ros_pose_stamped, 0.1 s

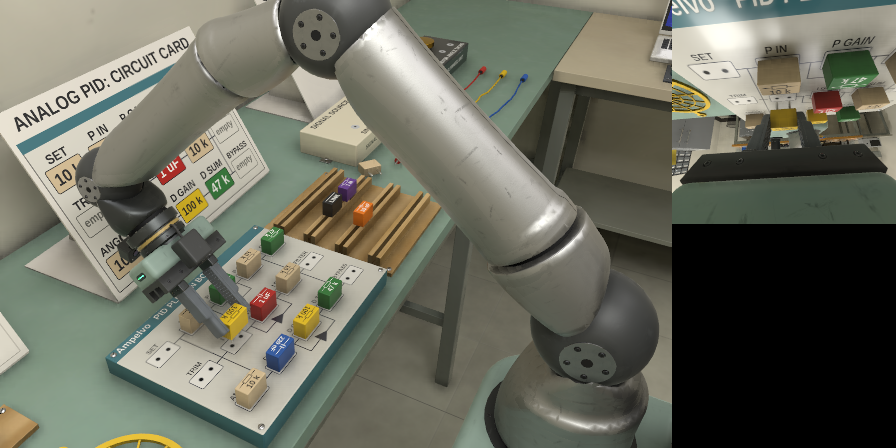R 442 72 42, -71 0 -71, 0 -100 0, 36. Camera 51 510 587, 39 -72 -58, -88 -48 0
pose: {position: {x: 0.4417, y: 0.0725, z: 0.0423}, orientation: {x: 0.924, y: 0.001, z: -0.383, w: 0.001}}
gripper: {position: 0.0358}

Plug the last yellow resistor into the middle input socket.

pose: {position: {x: 0.4413, y: 0.0711, z: 0.0403}, orientation: {x: 0.924, y: 0.001, z: -0.382, w: 0.002}}
gripper: {position: 0.0001}
